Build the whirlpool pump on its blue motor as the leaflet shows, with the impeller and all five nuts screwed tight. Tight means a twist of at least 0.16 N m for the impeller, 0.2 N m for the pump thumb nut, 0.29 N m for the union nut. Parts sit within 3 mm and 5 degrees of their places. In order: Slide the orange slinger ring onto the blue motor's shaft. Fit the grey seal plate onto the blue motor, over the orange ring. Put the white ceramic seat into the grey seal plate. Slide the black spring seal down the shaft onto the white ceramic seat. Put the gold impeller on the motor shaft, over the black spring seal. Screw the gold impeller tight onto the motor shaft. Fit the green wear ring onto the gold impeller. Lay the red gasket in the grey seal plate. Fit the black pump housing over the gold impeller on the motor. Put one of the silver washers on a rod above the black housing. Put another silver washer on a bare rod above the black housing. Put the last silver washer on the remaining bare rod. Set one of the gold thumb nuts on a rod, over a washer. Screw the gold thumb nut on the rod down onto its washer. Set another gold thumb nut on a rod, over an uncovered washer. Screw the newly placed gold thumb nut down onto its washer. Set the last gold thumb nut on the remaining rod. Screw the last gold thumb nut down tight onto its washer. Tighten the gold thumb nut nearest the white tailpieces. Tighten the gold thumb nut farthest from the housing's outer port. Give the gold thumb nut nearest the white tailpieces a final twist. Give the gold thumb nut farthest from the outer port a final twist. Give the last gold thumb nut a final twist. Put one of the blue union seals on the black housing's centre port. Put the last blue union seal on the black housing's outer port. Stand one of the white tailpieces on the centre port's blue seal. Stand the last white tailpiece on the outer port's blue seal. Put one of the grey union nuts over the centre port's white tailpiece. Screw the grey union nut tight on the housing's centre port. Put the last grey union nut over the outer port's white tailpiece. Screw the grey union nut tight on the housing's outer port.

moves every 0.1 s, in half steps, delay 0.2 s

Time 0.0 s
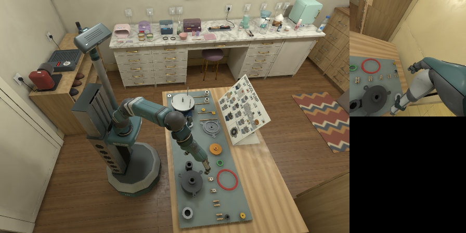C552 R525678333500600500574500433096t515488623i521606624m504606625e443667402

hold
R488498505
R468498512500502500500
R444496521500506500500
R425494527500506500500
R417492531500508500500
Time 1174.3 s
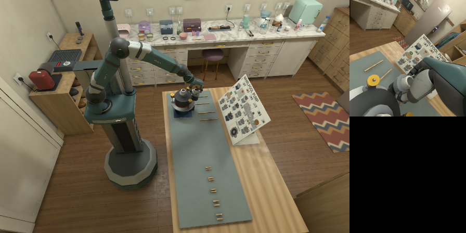C552 R538707474500600500598500520035t517513624i513581625m506545569e435612450

Rt479508499i520492500
Rt488510500i512491500
Rt499512500i501489499
Rt507515501i494486498
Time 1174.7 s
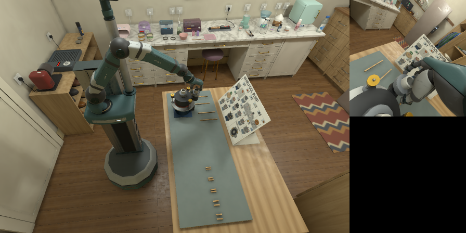C552 R538707474500600500598500520032t498515624i533578626m506545569e435612450

Rt509514500i493487497
R500500500t511510501i493489498
Rt512509500i492490498
Rt513508500i490491498
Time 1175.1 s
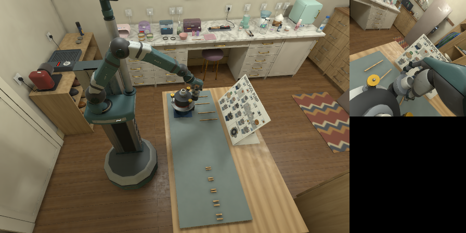C552 R538707474500600500598500520020t495523625i535571625m506545569e435612450

Rt514509499i489491498
Rt515510498i489491497
Rt516512498i490490498
R499500499t515513498i490488498
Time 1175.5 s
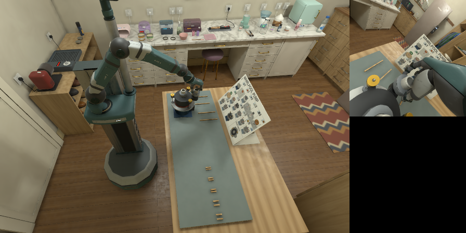C552 R538707474500600500598500520027t502518625i527575626m506545569e435612450

Rt513514497i492487498
Rt510515497
Rt504498500i498502500
Rt501496500i499505500
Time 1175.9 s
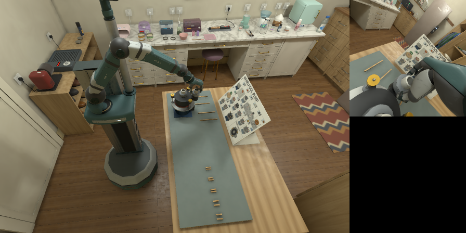C552 R538707474500600500598500520031t514516625i515579625m506545569e435612450

Rt498496500i501504500
Rt490498500i509502500
Rt482502500i518497500
Rt478507499i522493500
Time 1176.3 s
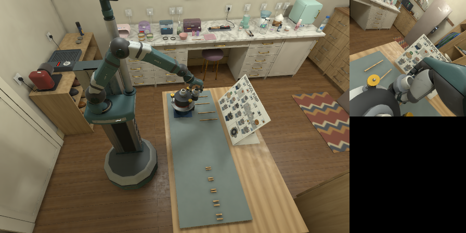C552 R538707474500600500598500520037t516512625i514583625m506545569e435612450

Rt484509499i516491500
Rt494511500i505490500
Rt504514501i496487499
Rt509515501i492486498
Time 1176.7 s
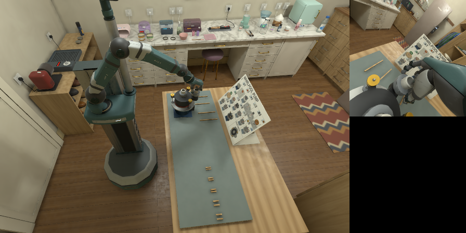C552 R538707474500600500598500520027t493518624i537575625m506545569e435612450

Rt511510501i493489498
Rt512509501i493490498
Rt513508500i491490497
Rt514509499i490491497
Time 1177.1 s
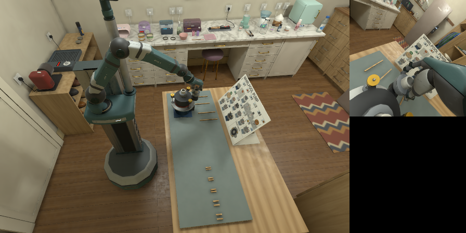C552 R538707474500600500598500520021t495522625i535572626m506545569e435612450

Rt515510498i489490497
Rt516511498i489490498
Rt516512498i490488498
Rt514514498i492487498
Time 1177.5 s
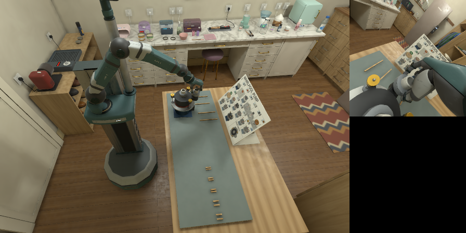C552 R538707474500600500598500520028t504517625i526576625m506545569e435612450

Rt511515497i495486498
Rt505500499i496501500
Rt502497499i498504500
Rt500496500i499504500
